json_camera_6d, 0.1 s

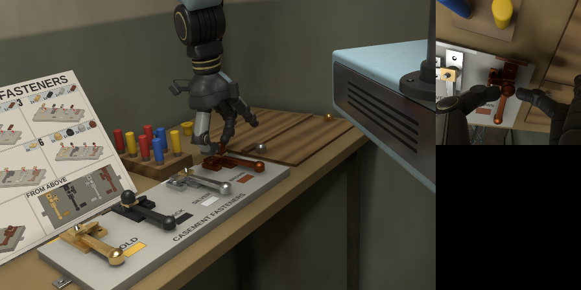R 5 3 949, 15 90 41, 49 -43 76, 25, tips 0 -25 158, 30 120 161, 0 23 160, -30 122 159. Base. Camera 401, -11 -93 -35
{"arm": {"position": [0.005, 0.003, 0.949], "rotation": [-0.861, -0.086, 0.501, 0.486, -0.431, 0.761], "gripper": 0.025, "thumb": [0.000, -0.025, 0.158], "index": [0.030, 0.120, 0.161], "middle": [0.000, 0.023, 0.160], "ring": [-0.030, 0.122, 0.159]}, "base": [0.000, 0.000, 0.000]}

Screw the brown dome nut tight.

{"arm": {"position": [0.005, 0.003, 0.948], "rotation": [-0.994, 0.096, 0.052, 0.006, -0.428, 0.904], "gripper": 0.023, "thumb": [0.000, -0.024, 0.158], "index": [0.030, 0.124, 0.157], "middle": [0.000, 0.022, 0.160], "ring": [-0.030, 0.124, 0.157]}, "base": [0.000, 0.000, 0.000]}
